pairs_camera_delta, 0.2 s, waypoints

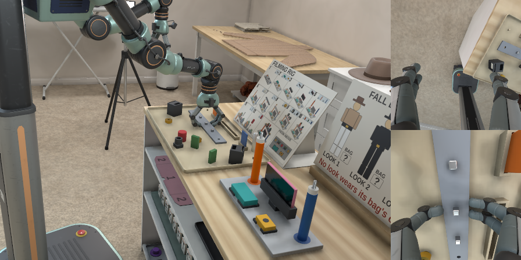R 42 -14 1601, -6 91 42, 94 -8 32, 41, tips 0 -29 129, 12 29 130, -12 29 130. L -156 -339 1760, -7 91 41, 60 37 -71, 126, tips 0 75 145, 12 -74 147, -12 -74 147. Base. Camera 643, 8 -91 -41

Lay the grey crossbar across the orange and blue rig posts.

R: position x=+0 y=+1 z=+0 rotation rx=-0.1 ry=-0.1 rz=+0.0 grip=-16 thumb thumb_x=+0 thumb_y=+9 thumb_z=-3 index index_x=+0 index_y=-7 index_z=-3 middle middle_x=+0 middle_y=-7 middle_z=-2 | L: position x=+1 y=+0 z=+0 | base forward=+0 left=+0 turn_left=+0.0
